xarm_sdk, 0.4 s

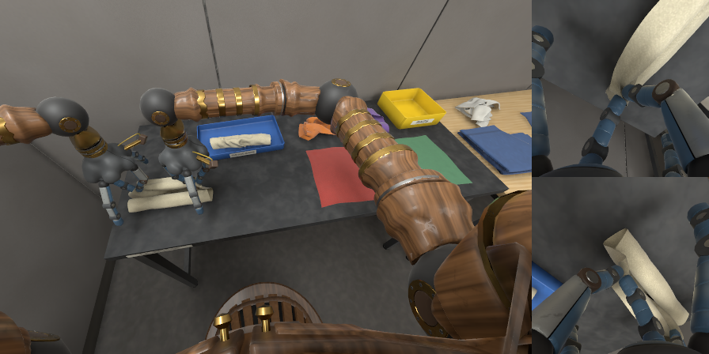R 536 153 90, 0 0 -100, -13 99 0, 0, tips 0 -7 180, 116 0 177, 0 11 179, -126 0 173. L 540 354 87, 0 0 -100, -15 -99 0, 0, tips 0 17 178, 116 0 177, 0 -1 178, -116 0 177. Base. Head -10 54. Camera 109 -9 654, 58 -10 -81, -17 -99 0
right.set_servo_cartesian([536.3, 152.5, 90.3, 180.0, 0.2, -172.6])
right.set_gripper_position(0)
right.move_thumb(0.0, -7.3, 180.1)
right.move_index(116.0, 0.4, 177.3)
right.move_middle(0.0, 10.8, 178.9)
right.move_ring(-126.2, 0.2, 172.9)
left.set_servo_cartesian([540.1, 354.4, 87.4, 179.8, 0.0, -8.9])
left.set_gripper_position(0)
left.move_thumb(0.0, 16.9, 177.9)
left.move_index(115.8, -0.1, 177.0)
left.move_middle(0.1, -1.3, 178.0)
left.move_ring(-115.7, 0.1, 176.7)
base.move(0.0, 0.0, 0.0)
head.move(-9.9, 54.0)

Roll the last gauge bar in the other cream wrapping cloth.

right.set_servo_cartesian([526.6, 152.2, 86.5, 180.1, 0.1, -174.5])
right.move_thumb(0.0, 10.5, 168.8)
right.move_index(116.8, 0.4, 176.7)
right.move_middle(-0.3, -11.4, 164.4)
right.move_ring(-128.7, 0.2, 171.2)
left.set_servo_cartesian([530.5, 355.1, 84.9, 179.7, 0.1, -6.8])
left.move_thumb(0.0, 4.1, 170.7)
left.move_index(115.2, -0.1, 176.6)
left.move_middle(-0.1, 17.1, 165.6)
left.move_ring(-115.8, 0.1, 176.7)
base.move(0.0, 0.1, 0.0)
